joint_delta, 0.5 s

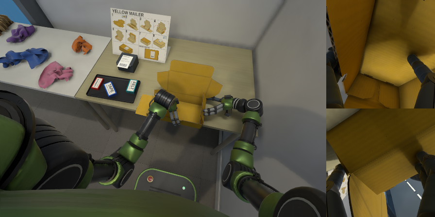R joints 13 13 80 58 -76 -158, 562 -115 91, -16 94 -29, -90 -3 43, 126, tips 0 -73 145, 12 71 146, -12 71 146. L joints -20 1 106 -5 -74 -138, 490 32 31, -9 -35 -93, 95 24 -18, 99, tips 0 59 146, 12 -58 146, -12 -57 146. Torso joints 558. Base. Camera 95 14 806, 47 12 -87, 24 -97 0

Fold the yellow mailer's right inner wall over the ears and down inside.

R475407593503663477486t500503501i500499500m500500501 L504509478514489497498t500498500i500500500m500501501 B500500500
